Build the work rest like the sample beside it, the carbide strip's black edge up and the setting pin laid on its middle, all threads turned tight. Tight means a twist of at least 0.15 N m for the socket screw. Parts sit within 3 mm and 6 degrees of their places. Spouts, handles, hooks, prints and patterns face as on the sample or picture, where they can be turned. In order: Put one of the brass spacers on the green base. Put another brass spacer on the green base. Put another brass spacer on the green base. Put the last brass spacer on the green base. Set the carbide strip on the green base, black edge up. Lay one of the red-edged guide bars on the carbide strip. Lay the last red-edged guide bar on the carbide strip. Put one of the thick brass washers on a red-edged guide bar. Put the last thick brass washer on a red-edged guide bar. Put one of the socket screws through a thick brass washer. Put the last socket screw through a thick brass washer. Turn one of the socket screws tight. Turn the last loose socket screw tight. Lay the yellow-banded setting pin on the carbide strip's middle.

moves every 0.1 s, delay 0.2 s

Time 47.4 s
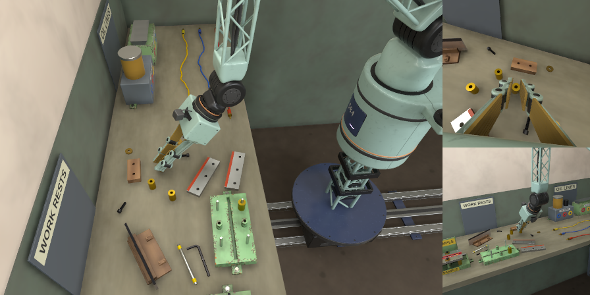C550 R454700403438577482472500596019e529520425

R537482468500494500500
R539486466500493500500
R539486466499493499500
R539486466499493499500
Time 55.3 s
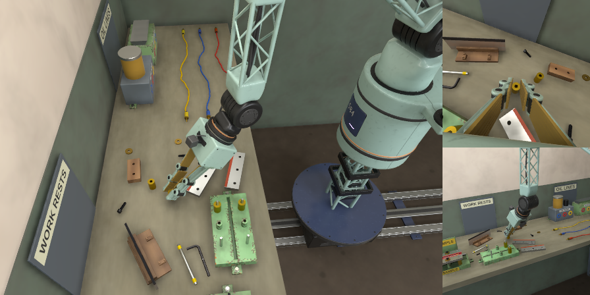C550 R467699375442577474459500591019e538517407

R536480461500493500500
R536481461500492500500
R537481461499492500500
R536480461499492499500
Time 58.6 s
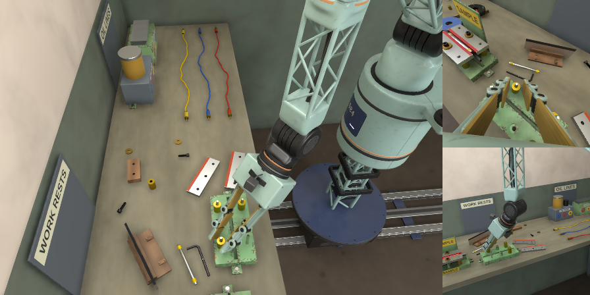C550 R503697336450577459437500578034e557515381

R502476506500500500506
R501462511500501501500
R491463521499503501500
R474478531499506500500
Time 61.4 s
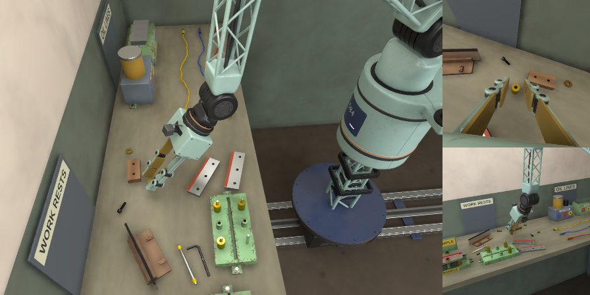C550 R448702387439576478466500594040e528524416

hold
R500500500500500500475
R500500500
hold
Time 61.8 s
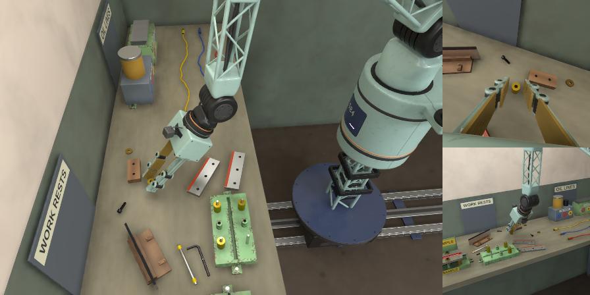C550 R448703387439576478466500594040e528525416

hold
hold
hold
R500500500500500500492
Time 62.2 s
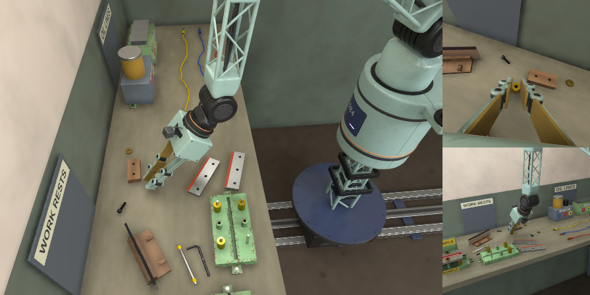C550 R448703387439576478466500594021e528525416

hold
hold
hold
R500491500
R503482498
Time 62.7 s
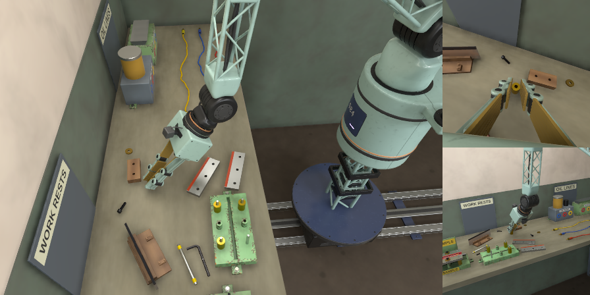C550 R448703387439576478466500594020e528525416

R516475489
R531473479500499499500
R544478470500498499500
R550484466
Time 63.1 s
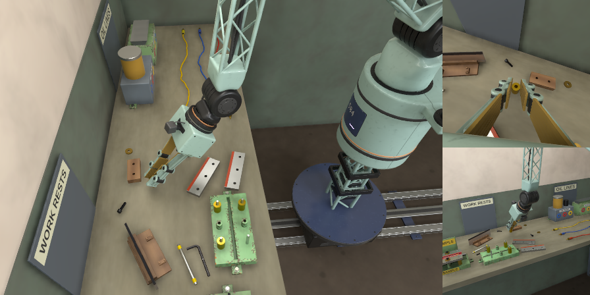C550 R452696384439576477466501594020e532519416

R551489464500498499500
R553488464
R553488464499498499500
R553489464499498499500
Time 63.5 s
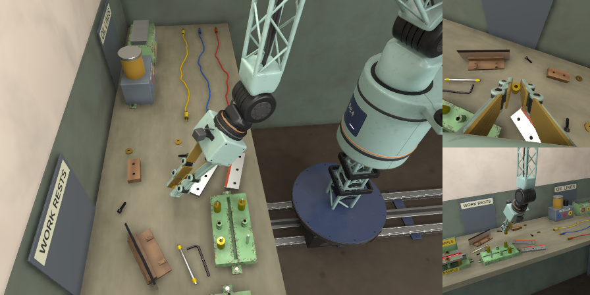C550 R473689370440576476464500593020e545510405

R553489464500497499500
R553488464500497500500
R552488464500497500500
R552490465499496500500
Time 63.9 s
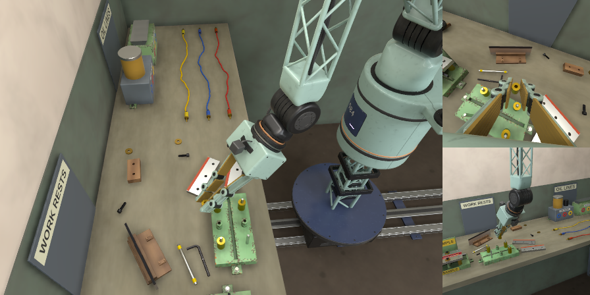C550 R498683353440576474461501592020e565503389

R548492468499495500500
R541497472500495500500
R526505482501496499500
R511511492
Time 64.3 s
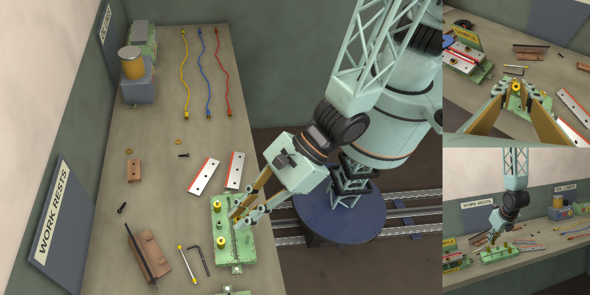C550 R517680341440575471457500590020e577500380

R502510498
hold
R500500500500500499500
hold
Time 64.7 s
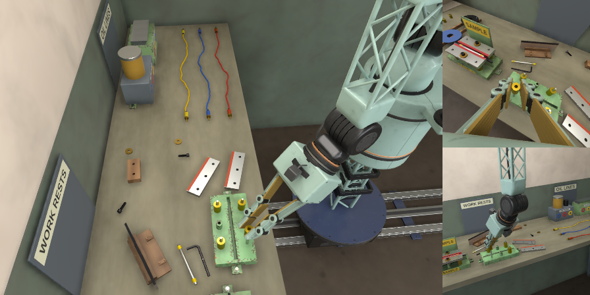C550 R521683338442576470455500589020e580502374

hold
R500502500
R500504500
R500506500
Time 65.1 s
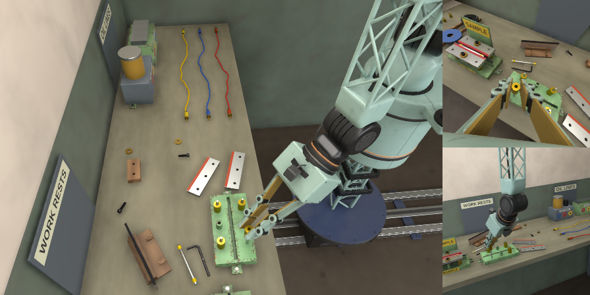C550 R521683338442576471455500589020e580502375

R500507500
R500513500
R500519500
R500523500
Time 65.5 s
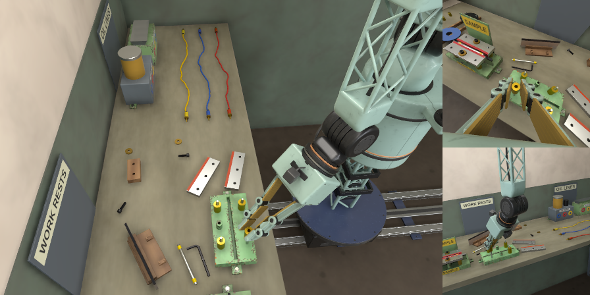C550 R521687338442576470455500589020e578505372

R500522500
R500518500
R500511500
R500504500
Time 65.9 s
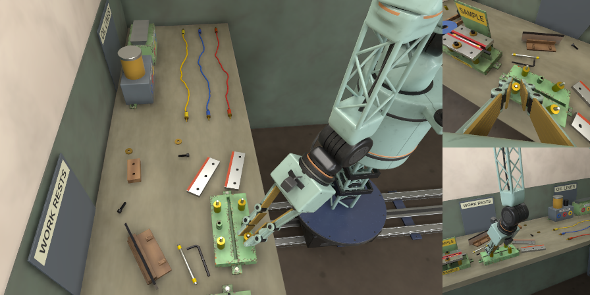C550 R521695338442576470455500589020e574512367

hold
hold
R500500500500500500513
hold
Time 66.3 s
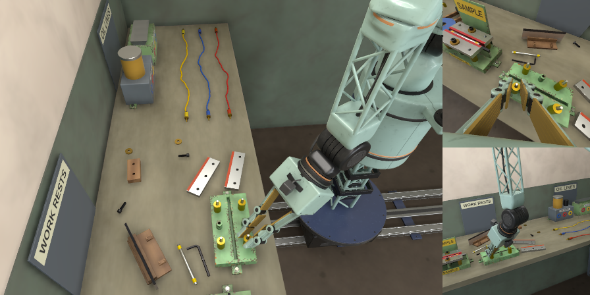C550 R521697338442576471455500589020e573515366

hold
hold
R500499500
R502491501
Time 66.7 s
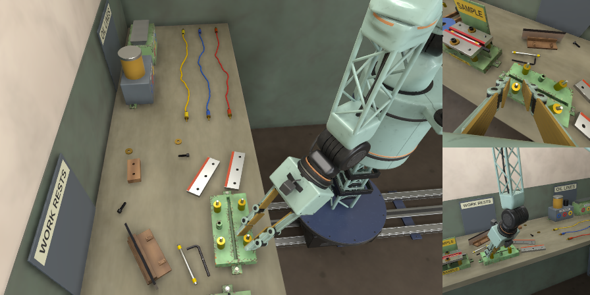C550 R521697338442576471455500589034e573515366

R502481502499501499488
R492472501496506495500
R478471499492512491500
R466480497489516487500
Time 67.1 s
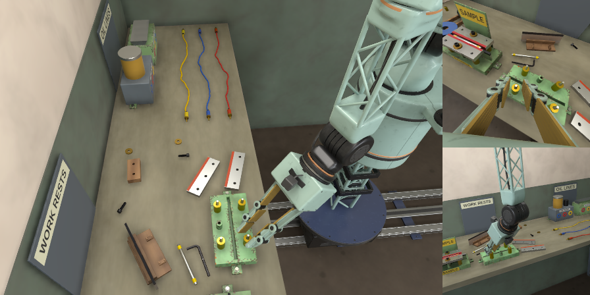C550 R522692338443576470456502590030e575511368

R461490496489518484500
R458497495490518483500
R460497495491518483500
R461498496492519483500
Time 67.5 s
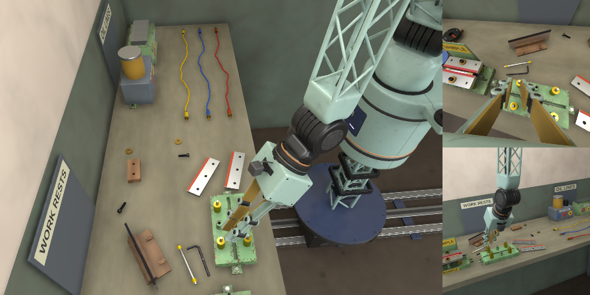C550 R507685337451583472481522596022e573502382

R462498495493519484500
R467498495495516486500
R473498495497514488500
R474498495498513490500
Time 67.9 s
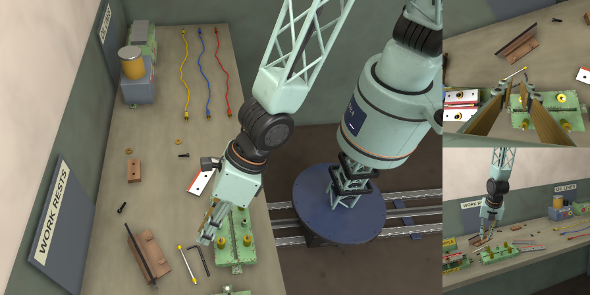C550 R491684335465590474515532594022e564502390

R469498493499516488500
R463499493500519486500
R457500493502521486500
R456500493503522487500
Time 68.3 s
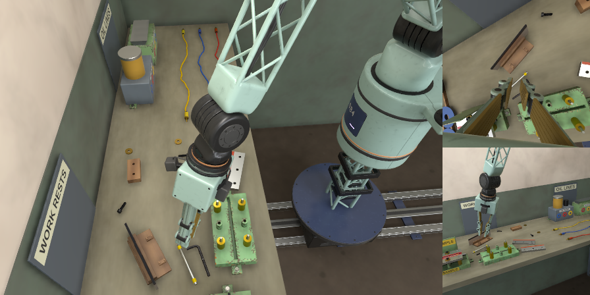C550 R476683333480596481545527585022e554510392

R454500493505522489500
R453503493506521491500
R460511492506518493500
R471520494506515495500
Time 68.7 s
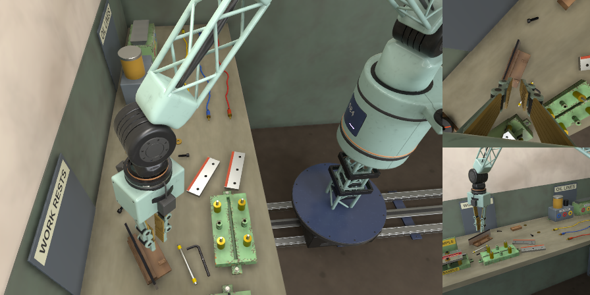C550 R457683330494600492573509567022e540527388

R484522497504510497500
R494519498503506499500
R500510500
R501504499
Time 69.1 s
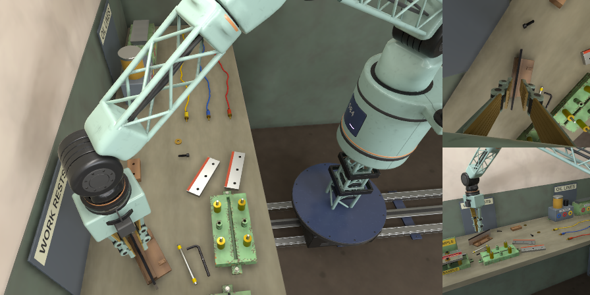C550 R448691329502600501584498555022e531545383

hold
hold
R500500499
hold
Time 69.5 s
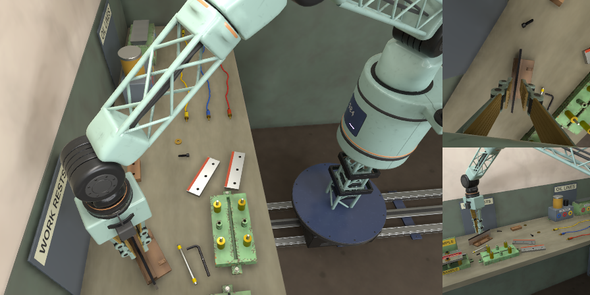C550 R449692328500600501584499554022e532544383

hold
R500499499
hold
hold
hold
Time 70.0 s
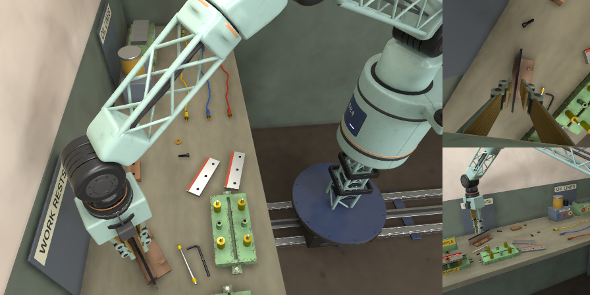C550 R449691328500600500584500554022e532544383

R500508500499500501500
R500516500499500502500
R501519501
R501515500
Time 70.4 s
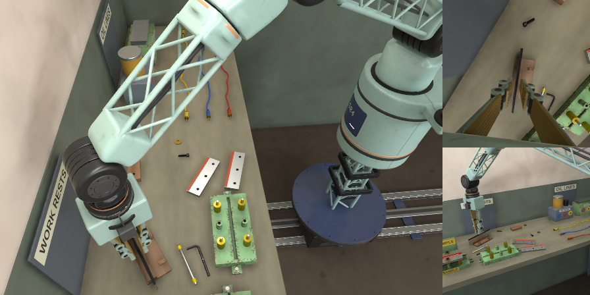C550 R449695328499600500584501554022e532545383

R500508500
hold
hold
R500500500499500500478
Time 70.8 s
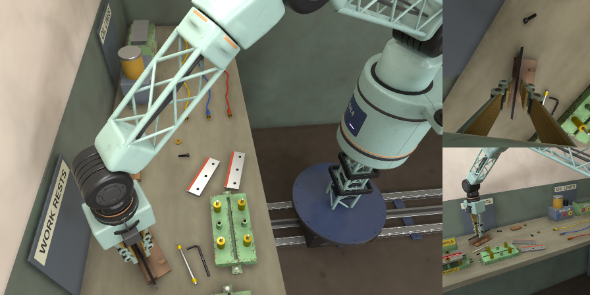C550 R449699328499600500584501555022e531547382

hold
hold
hold
hold
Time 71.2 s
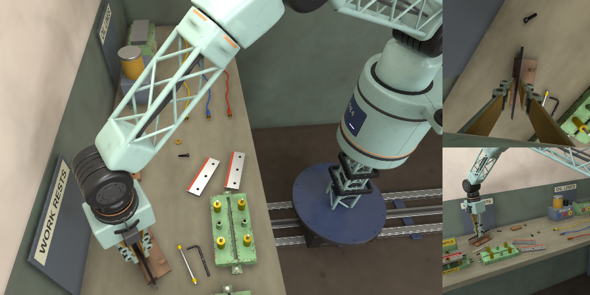C550 R449699328499600499584502554010e531547382

hold
hold
hold
R500491500
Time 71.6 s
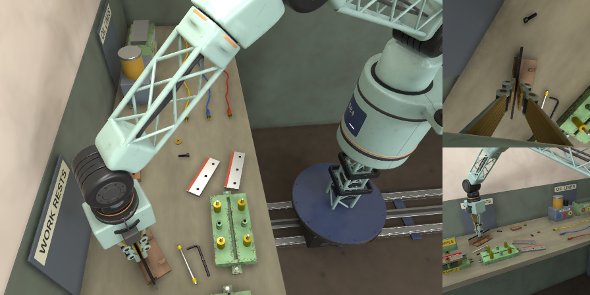C550 R449699328499600499584502554005e531547382

R500479500500499501500
R502462501500495501500
R506451502499489502500
R515455505500481501500
R524467509501475501500
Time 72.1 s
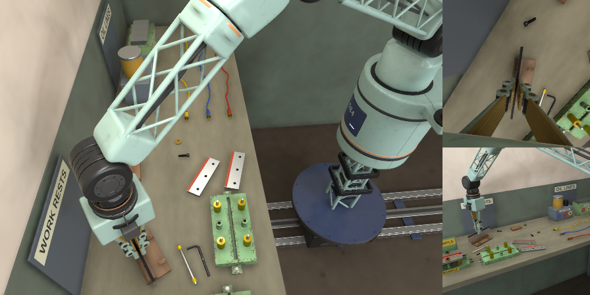C550 R449691328498600499582503557005e533541384

R528484510502472500500
R530491511502471499500
R529496510502472498500
R528498510502472498500
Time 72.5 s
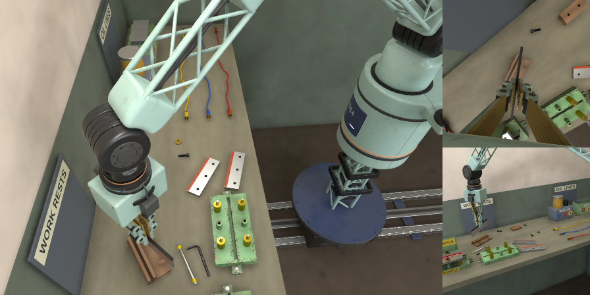C550 R459677332495600497554505584005e544523389

R527498509502472499500
R526498509502472499500
R525498509502472499500
R524498510502472499500
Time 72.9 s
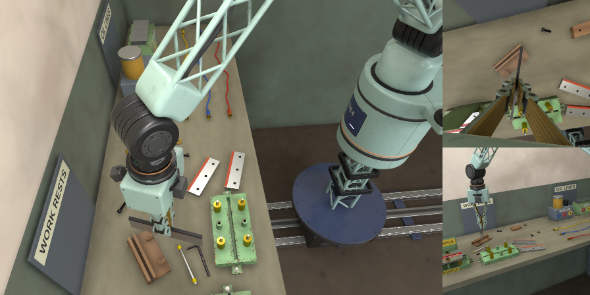C550 R471677336496600498514503599005e549515390

R524498509501472500500
R524497509501472500500
R524497509502472500500
R524497509502472499500
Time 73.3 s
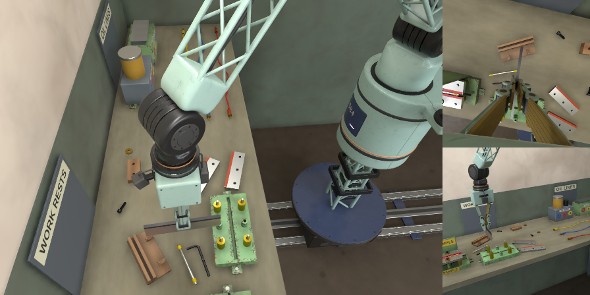C550 R480676339496600498477501597005e553511391

R525498509501472499500
R525498509501472500500
R525497509501471500500
R526498509502472500500
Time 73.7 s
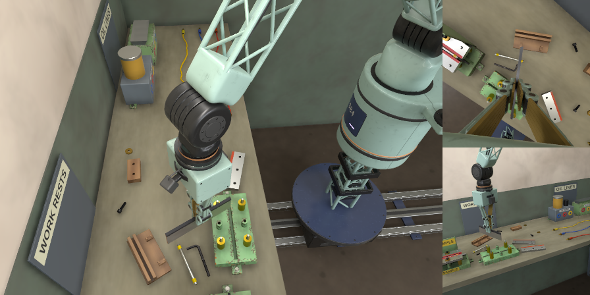C550 R492676344496600497435500576005e560503394

R526500510502472499500
R527503510502472499500
R524511509502472498500
R521519507503472498500
